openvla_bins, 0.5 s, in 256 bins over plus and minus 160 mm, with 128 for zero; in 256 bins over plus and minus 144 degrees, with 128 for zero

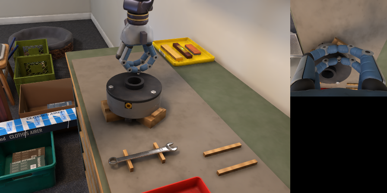R -29 -86 794, -5 83 56, 91 -20 37, 0, tips 18 -8 130, 18 5 130, -18 13 131, -18 -11 131. Base. Camera 483, 4 -83 -56

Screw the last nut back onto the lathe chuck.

140 129 127 126 169 156 0 128 128 128 128 128 128 128 128 128 128 128 128 128 128 128
